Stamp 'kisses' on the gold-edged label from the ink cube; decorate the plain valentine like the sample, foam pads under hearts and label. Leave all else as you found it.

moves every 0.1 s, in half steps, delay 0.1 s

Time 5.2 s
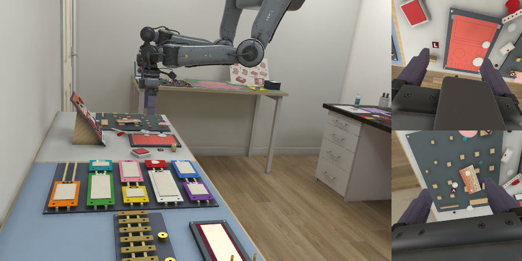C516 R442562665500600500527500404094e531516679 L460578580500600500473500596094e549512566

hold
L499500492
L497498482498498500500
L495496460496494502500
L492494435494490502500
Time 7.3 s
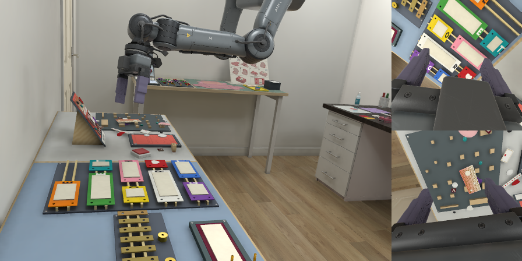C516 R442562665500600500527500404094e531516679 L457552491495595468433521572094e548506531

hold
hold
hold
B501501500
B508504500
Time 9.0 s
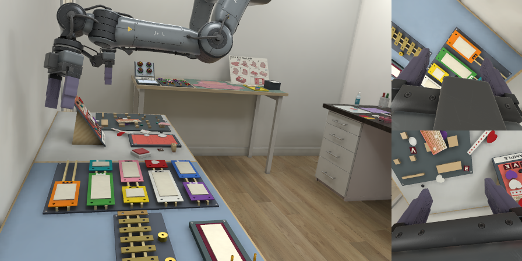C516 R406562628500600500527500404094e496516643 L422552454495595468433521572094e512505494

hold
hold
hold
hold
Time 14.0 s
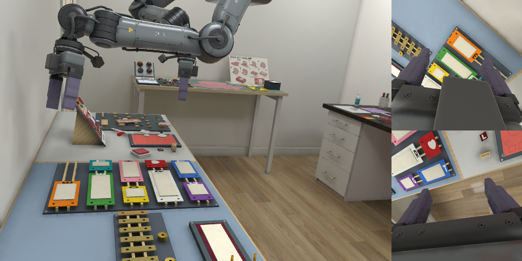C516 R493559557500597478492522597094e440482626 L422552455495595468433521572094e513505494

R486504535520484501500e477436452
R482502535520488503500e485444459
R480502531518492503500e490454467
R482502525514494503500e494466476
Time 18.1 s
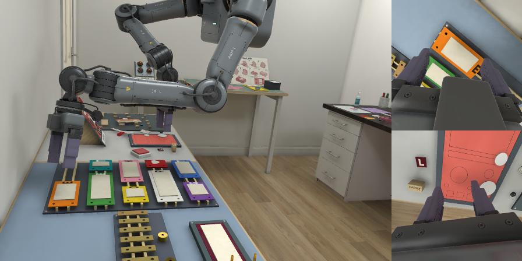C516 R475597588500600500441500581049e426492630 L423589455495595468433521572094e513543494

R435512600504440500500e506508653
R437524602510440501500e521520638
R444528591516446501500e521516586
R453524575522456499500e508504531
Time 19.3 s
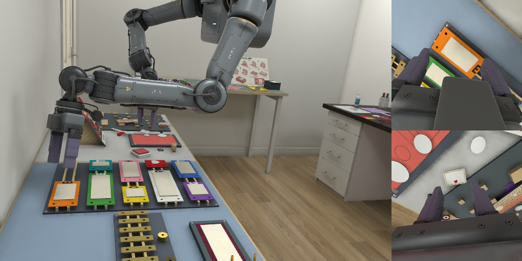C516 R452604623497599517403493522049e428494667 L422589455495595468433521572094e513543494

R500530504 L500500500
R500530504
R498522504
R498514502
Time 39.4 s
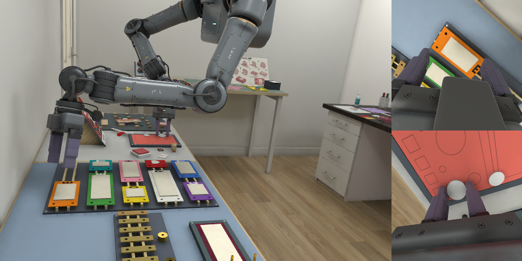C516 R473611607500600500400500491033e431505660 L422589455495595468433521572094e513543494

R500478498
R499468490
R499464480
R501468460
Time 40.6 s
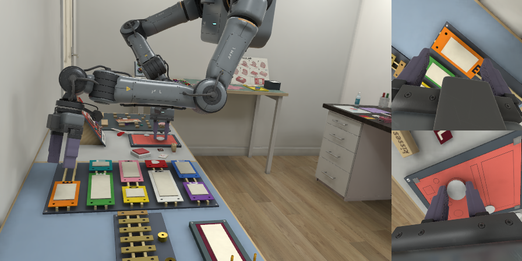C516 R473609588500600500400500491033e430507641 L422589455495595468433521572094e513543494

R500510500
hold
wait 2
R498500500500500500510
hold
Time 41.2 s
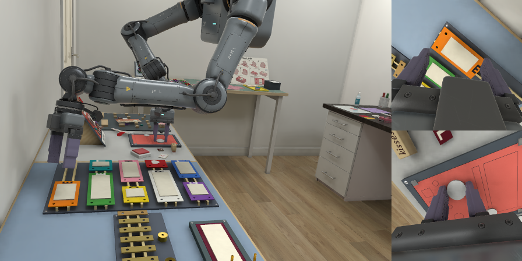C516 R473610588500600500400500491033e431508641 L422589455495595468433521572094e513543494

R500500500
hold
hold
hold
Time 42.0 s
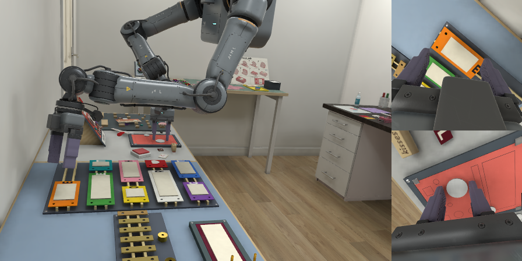C516 R473608588500600500400500490043e431508641 L423589455495595468433521572094e513543494

R474466524
R457472539
R447482551
R444496553e493464570
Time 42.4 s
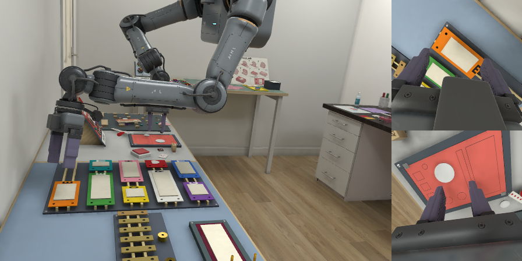C516 R465601595500600500400500490043e428501648 L422589455495595468433521572094e513543494

R455506543
R468508528
R483506515
hold
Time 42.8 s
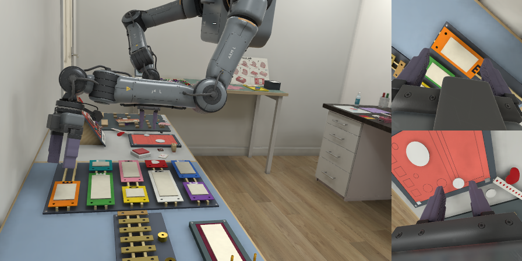C516 R457602603500600500400500491043e427496660 L422589455495595468433521572094e513543494

hold
hold
R500514500
R500528500
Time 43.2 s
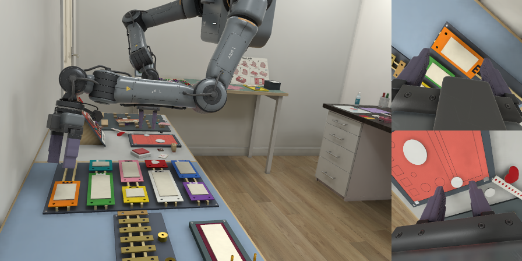C516 R456603604500600500400500490043e427496661 L422589455495595468433521572094e513543494

R500534498
R500530500
R500522500
R500514500
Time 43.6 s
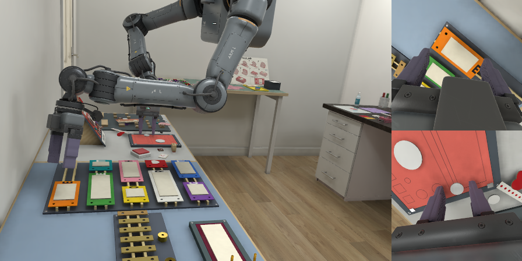C516 R456609603500600500400500490043e429500661 L422589455495595468433521572094e513543494

R500506500
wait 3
R500500500500500500474
hold
hold
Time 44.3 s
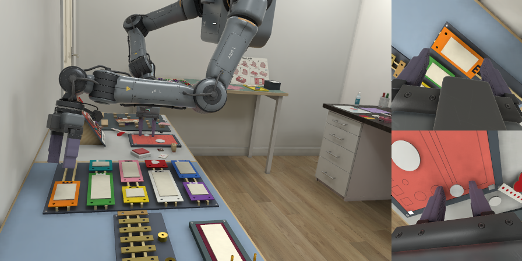C516 R456611604500600500400500491043e429501660 L422589455495595468433521572094e513543494

hold
hold
hold
R500498500
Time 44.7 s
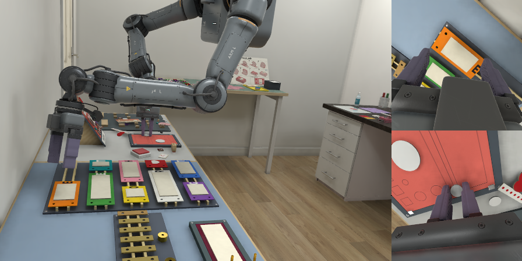C516 R456611603500600500400500491020e429501660 L422589455495595468433521572094e513543494

R500490500
R502480500
R516468499500500500497
R532468496
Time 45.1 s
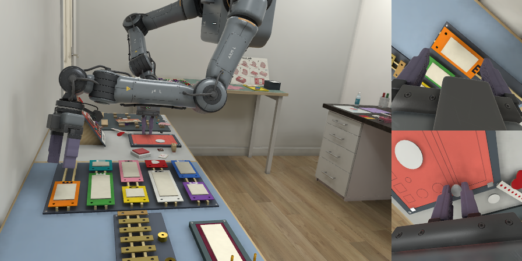C516 R457607604500600500400500491019e429499661 L422589455495595468433521572094e513543494

R540492495
R538518496
R522528499
R506524500
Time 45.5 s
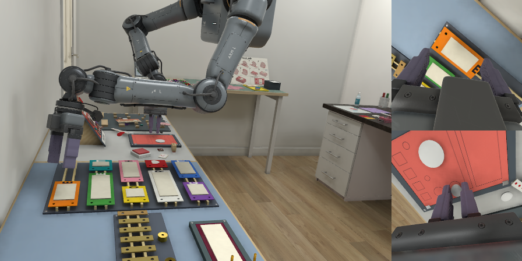C516 R465607603500600500400500490018e429501658 L423589455495595468433521572094e513543494

R500516500
R500512500
R500506500
hold
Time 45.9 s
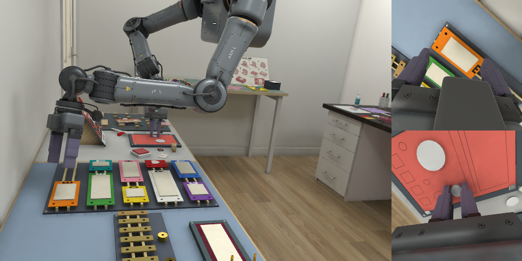C516 R465611603500600500400500490018e430504658 L423589455495595468433521572094e513543494

hold
hold
hold
hold
R500500500500500500510
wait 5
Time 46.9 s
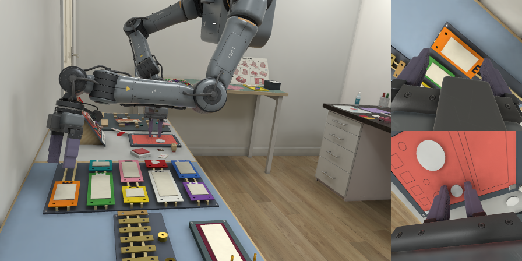C516 R465611603500600500400500490028e430504658 L422589455495595468433521572094e513543494

hold
R500492500
R500480500
R496470500500504500500
R492464501500512500500
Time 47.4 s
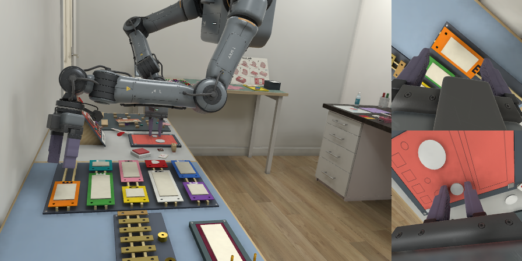C516 R465609603500600500400500490028e430503658 L423589455495595468433521572094e513543494

R484466503500526500500
R478472505500538500500
R470484506500552500500
R463496508500562500500
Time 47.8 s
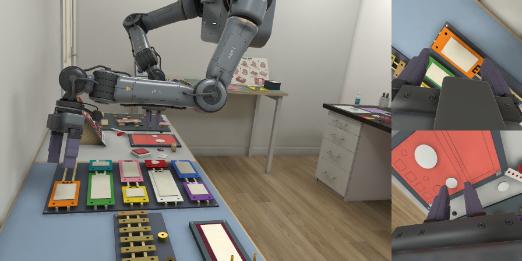C516 R462601603500600500400500509028e429499662 L422589455495595468433521572094e513543494

R459502509500566500500e504494524
R459500509500566500500
R459500507500566500500
R461500508500568500500
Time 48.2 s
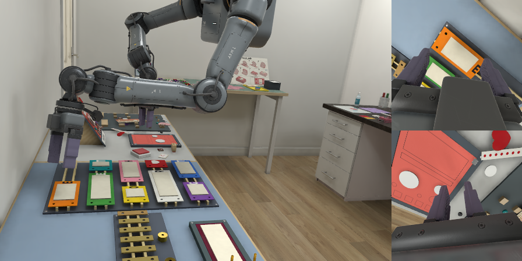C516 R453601605500600500417500555028e430498667 L422589455495595468433521572094e513543494

R463500510500568500500
R459500509500566500500
R459500507500566500500
R459500507500566500500
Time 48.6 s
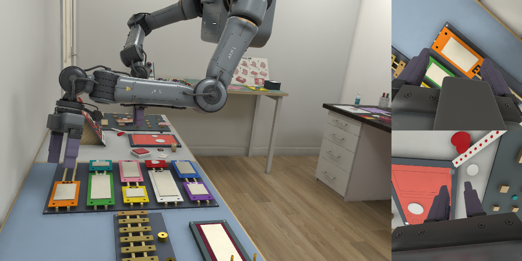C516 R446601607500600500450500587028e432498672 L423589455495595468433521572094e513543494

R461500510500566500500
R461500510500568500500e501496508
R459500507500568500500e502498506
R459500507500566498500e504502506
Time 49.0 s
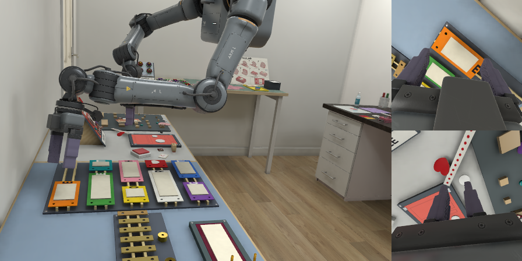C516 R436601609500600500506500600028e433498675 L423589455495595468433521572094e513543494

R467504508502558496500
R472508506502550494500
R480510503500536496500
R488510503500522498500
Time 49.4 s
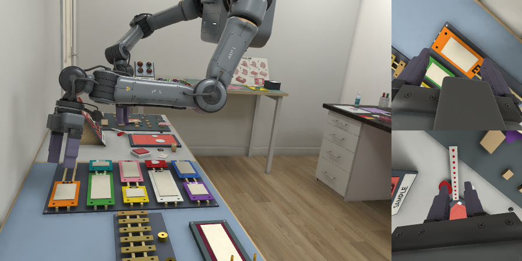C516 R428602610503600500549498587028e433499676 L422589455495595468433521572094e513543494

R494506502500510498500
hold
hold
hold
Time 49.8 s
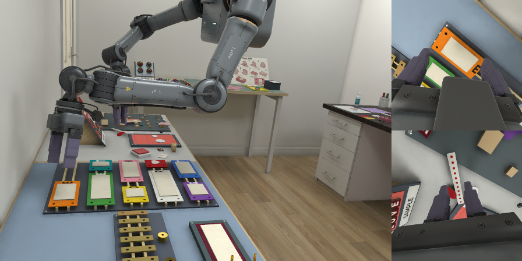C516 R426603611505600500558497581028e434500675 L422589455495595468433521572094e513543494

R502514502498500502500
R502528502496500504500
R504532502
R500530498
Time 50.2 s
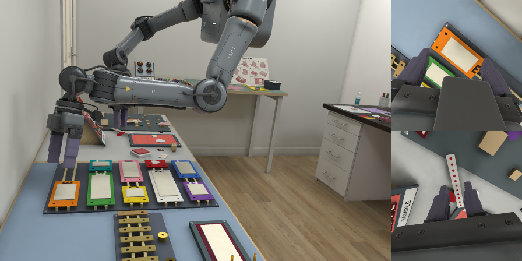C516 R426607611503600498558499582028e435502676 L423589455495595468433521572094e513543494

R500522496
R500514500
hold
hold
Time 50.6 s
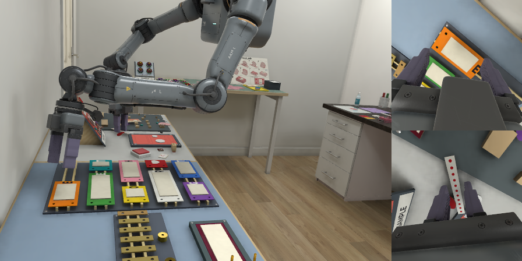C516 R427611611503600498558500582028e435504675 L423589455495595468433521572094e513543494

R500500500
hold
hold
hold
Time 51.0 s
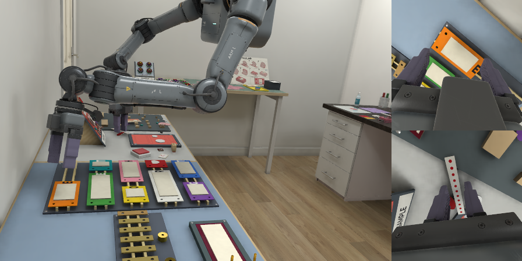C516 R427611611503600498558500582028e435504675 L422589455495595468433521572094e513543494

R500500500500500500481
hold
hold
hold
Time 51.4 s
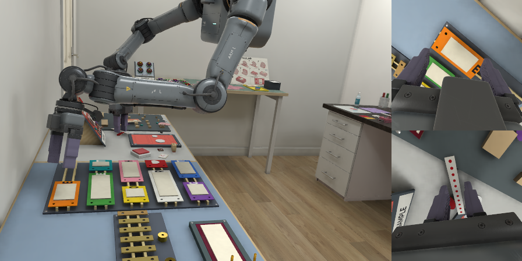C516 R427611611503600498558500582024e435504675 L422589455495595468433521572094e513543494

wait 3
R500500500500500500496
R500500500500500500504
hold
hold
R500490500
R500478500
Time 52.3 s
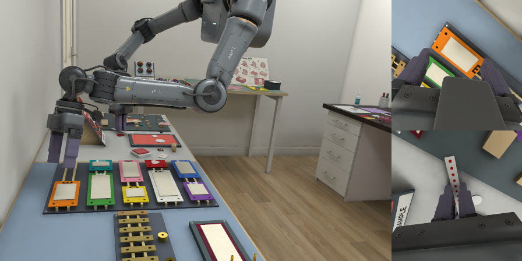C516 R427611611503600498558500582013e435504675 L422589455495595468433521572094e513543494

R498466500
R500462500
R508466495500504500500
R519472489502510500500
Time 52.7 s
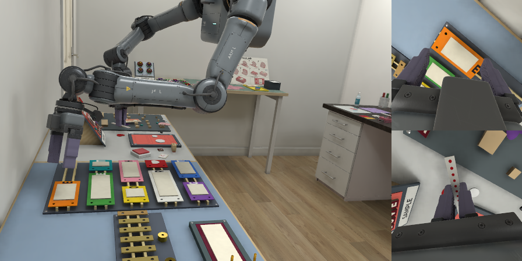C516 R427604611503600498558500581013e435501677 L422589455495595468433521572094e513543494

R535482482502520502500
R550494473504528504500
R568502464504536504500e496522466
R579502455502544502500
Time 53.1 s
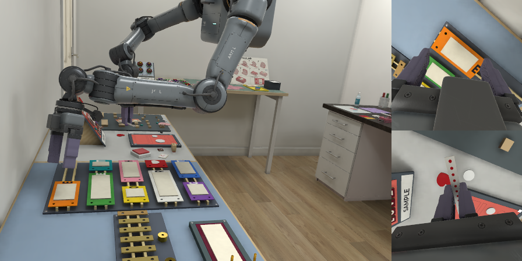C516 R436601606500600500571500570013e435503675 L422589455495595468433521572094e513543494

R583500453500546500500e493522449
R581502455500546498500e490516441
R571510462500540498500e490510439
R558520468500532500500e495514448
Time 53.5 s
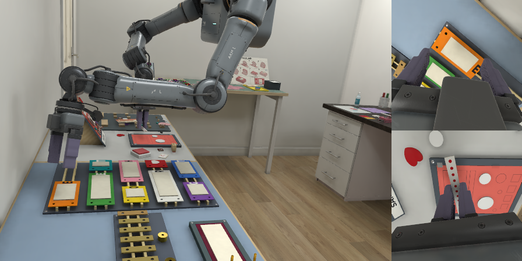C516 R452601597500600500589500545013e433507664 L423589455495595468433521572094e513543494

R539528479500524500500e504520464
R525532488500514500500e511524483
R510530495500506500500
R504524500
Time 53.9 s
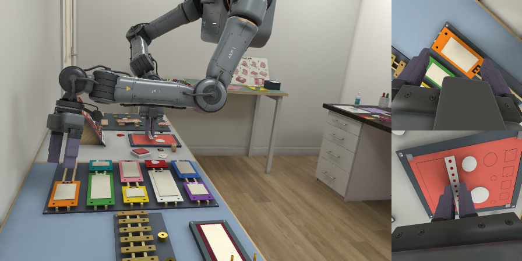C516 R461607592500600500596500528013e434511656 L422589455495595468433521572094e513543494

R500516502
R498510500
R498506500
hold
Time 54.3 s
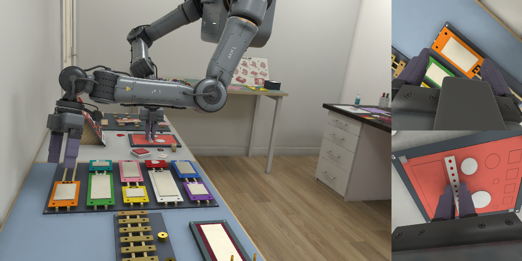C516 R461611592500600500596500527013e435513656 L422589455495595468433521572094e513543494

hold
R500500500500500500510
R500500500500500500505
hold
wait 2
